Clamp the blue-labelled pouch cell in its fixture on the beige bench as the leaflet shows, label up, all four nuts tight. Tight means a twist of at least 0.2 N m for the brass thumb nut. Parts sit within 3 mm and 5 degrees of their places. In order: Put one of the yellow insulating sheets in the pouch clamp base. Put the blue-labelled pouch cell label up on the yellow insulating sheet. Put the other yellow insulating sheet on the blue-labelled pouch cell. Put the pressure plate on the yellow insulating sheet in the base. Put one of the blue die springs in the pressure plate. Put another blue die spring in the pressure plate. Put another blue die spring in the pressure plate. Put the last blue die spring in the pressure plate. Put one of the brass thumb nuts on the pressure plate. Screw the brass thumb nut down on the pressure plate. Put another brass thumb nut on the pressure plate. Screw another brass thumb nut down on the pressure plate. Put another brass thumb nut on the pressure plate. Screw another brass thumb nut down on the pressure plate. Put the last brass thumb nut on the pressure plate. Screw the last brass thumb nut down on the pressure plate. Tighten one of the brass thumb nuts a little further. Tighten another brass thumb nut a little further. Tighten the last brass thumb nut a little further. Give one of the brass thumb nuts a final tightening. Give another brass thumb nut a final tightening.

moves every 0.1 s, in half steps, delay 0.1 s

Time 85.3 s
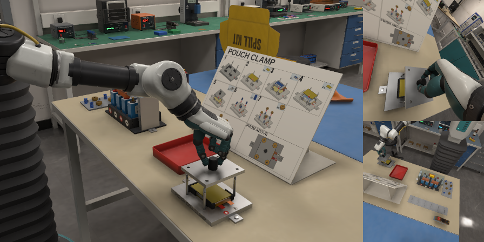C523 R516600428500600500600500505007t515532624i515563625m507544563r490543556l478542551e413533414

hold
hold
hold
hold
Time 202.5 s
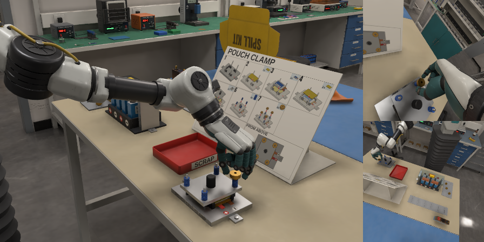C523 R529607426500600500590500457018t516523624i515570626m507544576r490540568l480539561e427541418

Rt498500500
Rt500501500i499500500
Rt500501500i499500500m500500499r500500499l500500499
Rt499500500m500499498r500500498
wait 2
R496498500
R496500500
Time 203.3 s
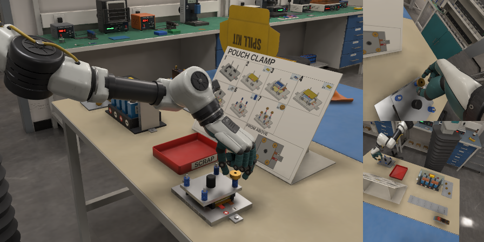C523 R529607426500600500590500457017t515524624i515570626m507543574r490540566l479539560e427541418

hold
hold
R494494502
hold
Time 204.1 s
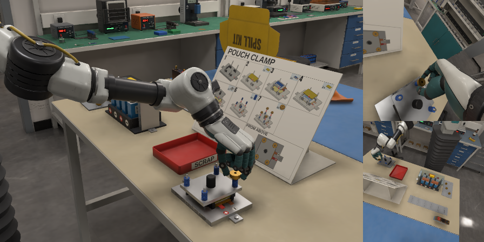C523 R529608427500600500590500457012t515527624i515566626m506543574r490540566l479539560e427542418

Rt500504499i501493498m500500499r500500499l500500499
Rt501509498i502489497m500500497r500500497l500500497
hold
Rt501509498m500500497r500500497l500500497
Rm500500497r500500497l500500498
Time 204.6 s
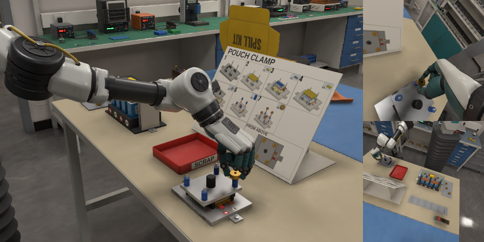C523 R529608426500600500590500457010t515528624i516564626m506543571r490540563l479540557e427542418

Rm500500497r500500497l500500498
Ri501489497m500500497r500500497l501501498
hold
Rm500500497r500501497l500501498
hold
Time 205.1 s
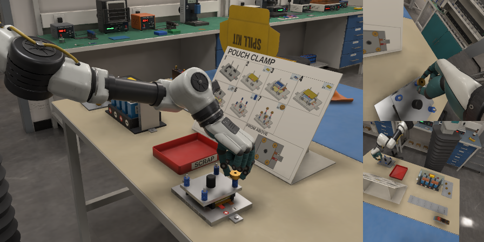C523 R529608426500600500590500457010t515528624i515564626m506544567r490540559l479541554e427542418

Rm500500497l500500498
Rm500500497r499501498l500501498
hold
hold
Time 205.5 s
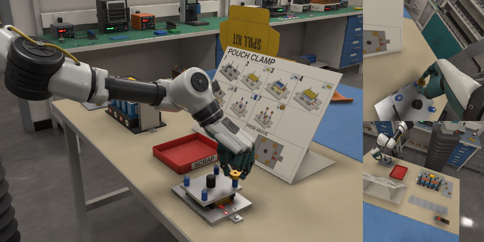C523 R529608426500600500590500457010t515528624i515564626m506544563r490542556l478542551e427542418

Rm500501499r500502499
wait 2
Rt501507498i501493498m500500501r500499501l500500501
Rt500498500i500503500m500499502r500499502
Rt499495500i500505500m500499503r500499503l500499502
Rt495496500i505503500m500500503l501499502
Rt489500500i511499500m500500503r500499502
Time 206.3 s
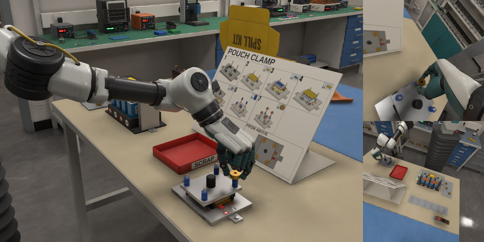C523 R529608427500600500590500457015t515525624i515567626m506544565r490542558l478541553e427542418

Rt485505500i514495500l501500502
Rt488507500i512493500m500500502r500500502
Rt495508500i504492500
Rt504510500i498491499r500500501l500500501
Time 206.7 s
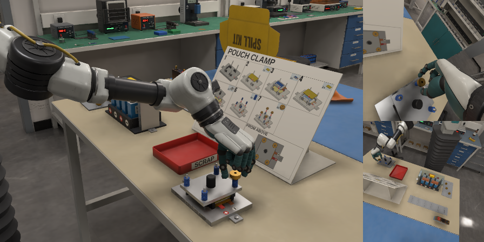C523 R529608427500600500590500457009t499529625i531562626m506544568r490541560l479541555e427542418

Rt508511499i494489497m500500501
Rt509507500i495492498r500500501
Rt508505500i495493498
Rt509505499i495494497
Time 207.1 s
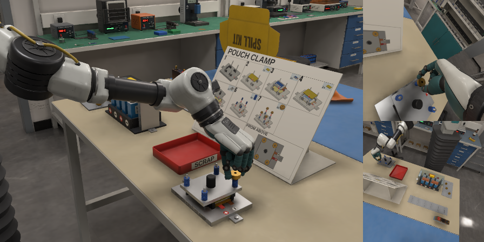C523 R529608427500600500590500457001t502534625i529558626m506544569r490541561l479541556e427542418

Rt509505499i494494497
Rt510505498i494494497m500500501
Rt510506498i493493497l500500501
Rt511507498i494492497
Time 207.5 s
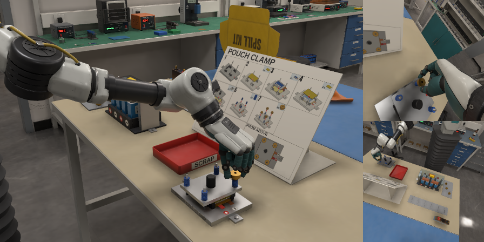C523 R529608427500600500591500457007t506531625i524562626m506544569r490541562l479541556e427542418

Rt510508497i495491497
Rt509509497i497491497
Rt504499500i497501500
Rt502497500i498503500
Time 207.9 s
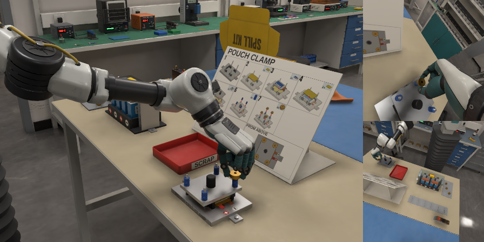C523 R529608426500600500590500457010t514528624i517564626m506544570r490541562l478541557e427542418

Rt501495500i499504500
Rt497497500i502503500
Rt491499500i508500500
Rt486504500i513496500
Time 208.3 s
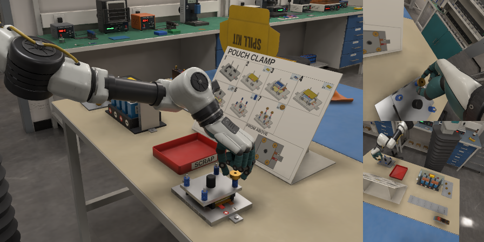C523 R529607427500600500590500457017t514524625i517568626m506544570r490541562l478541557e427542418

Rt486507500i514493500
Rt492508500i508493500
Rt500510500i500492499
Rt507511499i495490497
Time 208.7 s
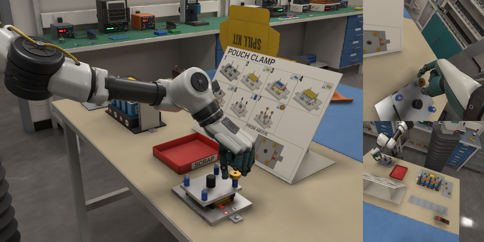C523 R529608427500600500590500457006t499531625i531561626m506544570r490541562l478541557e427542418

Rt509510499i494490497
Rt509505500i495493498
Rt509504500
Rt509504499i494494497
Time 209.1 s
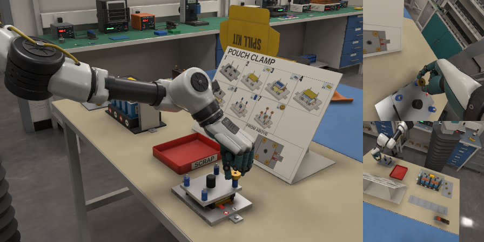C523 R529608427500600500590500457001t501535625i528558626m506544570r490541562l478541557e427542418

Rt510505498i494494497
Rt510506498i493493497
Rt511507498i494493497
Rt510508498i494492497
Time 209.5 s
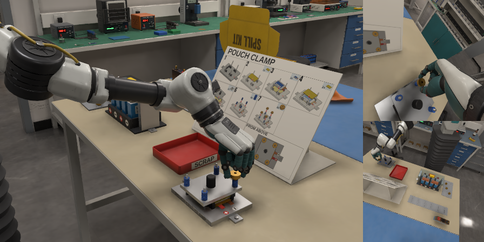C523 R529608427500600500590500457008t507530625i522562626m506544570r490541562l478541557e427542418

Rt510509497
Ri497490497
Rt502498500i498502500
Rt501495500i499505500
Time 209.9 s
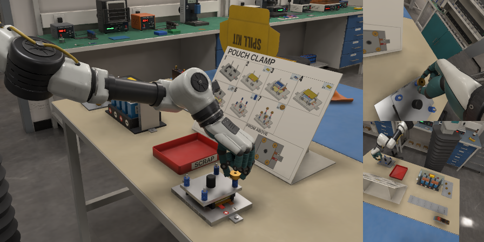C523 R529608426500600500590500457010t515528625i515564626m506544570r490541562l478541557e427542418

Rt499495500i501504500
Rt494498500i506502500
Rt488502500i512498500
Rt485507500i514494500
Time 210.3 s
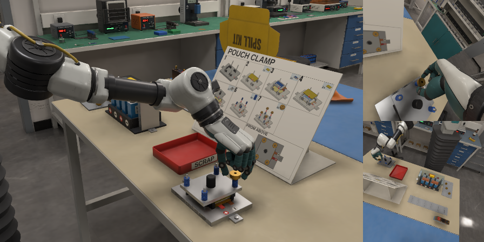C523 R529607427500600500590500457017t511524625i519568626m506544570r490541562l478541557e427542418

Rt489508500i510492500
R496496500t497509499i503492499
Rt505510499i497490498
Rt509511499i494489497
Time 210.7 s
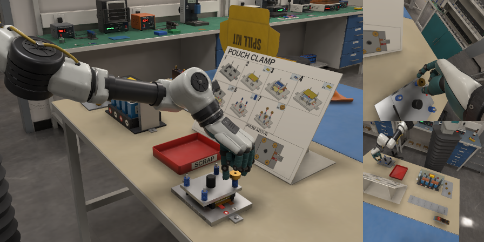C523 R529608426500600500590500457003t499533625i530559626m506544570r490541562l478541557e427542418

Rt509506500i495493498
Rt509505500i495494498
Ri495494498
Rt510505499i494494498
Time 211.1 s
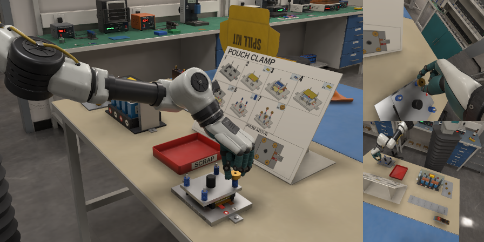C523 R529608426500600500590500457003t503534625i528559626m506544570r490541562l478541557e427542418

Rt510506498i493494497
Rt511506498i493493497
Rt511508498i494492497
Rt510509497i496491497
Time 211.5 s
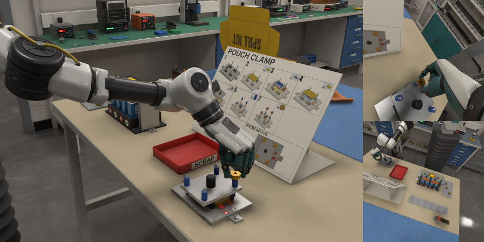C523 R529608426500600500591500457009t508530625i520563626m506544570r490541562l478541557e427542418

Ri497491497
Rt503499500i497501500
Rt502496500i499504500
Rt501495500i500505500
